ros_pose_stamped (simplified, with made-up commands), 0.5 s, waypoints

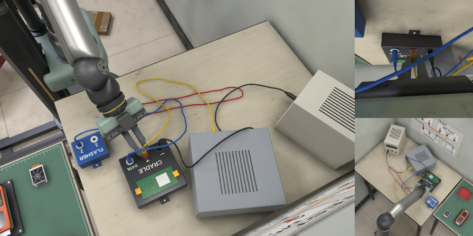R 108 -561 63, 18 -68 -71, 97 25 0, 11. Base. Camera 80 -816 757, 19 38 -90, 91 -42 1
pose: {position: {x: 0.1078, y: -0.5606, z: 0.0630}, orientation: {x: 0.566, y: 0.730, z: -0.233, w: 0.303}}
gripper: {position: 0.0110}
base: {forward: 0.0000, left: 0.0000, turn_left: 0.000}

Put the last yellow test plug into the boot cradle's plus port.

pose: {position: {x: 0.1083, y: -0.5625, z: 0.0483}, orientation: {x: 0.566, y: 0.731, z: -0.231, w: 0.302}}
gripper: {position: 0.0003}
base: {forward: 0.0002, left: 0.0000, turn_left: 0.000}
